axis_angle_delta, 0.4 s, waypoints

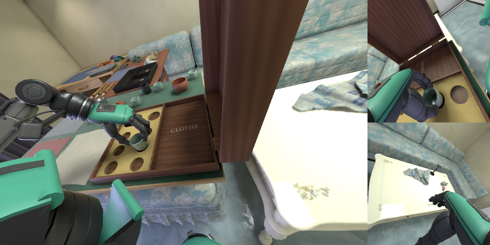R 438 -234 983, 0 0 -100, 100 0 0, 96, tips 15 -12 123, 21 106 124, 4 106 125, -13 107 122, -28 104 102. L 293 383 820, -1 1 -100, -80 60 2, 40, tips 16 -18 124, 24 -72 125, 6 -74 126, -10 -43 56, -22 -42 51. Base. Head 42 25. Camera 250 62 1064, 44 61 -66, 61 -74 -28

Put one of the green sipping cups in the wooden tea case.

right position: 0.0 0.0 0.0; rotation: 0.14 -0.94 0.30 0.2
left position: 0.0 0.0 -1.0; rotation: -0.03 -0.12 0.99 0.4; gripper: 2.5; thumb: 0.1 -1.5 -0.2; index: -0.1 0.6 -0.1; middle: 0.0 0.8 -0.2; ring: 0.0 0.1 0.0; little: 0.1 0.1 0.1
base: 0.0 0.0 0.0
head: -0.2 0.2
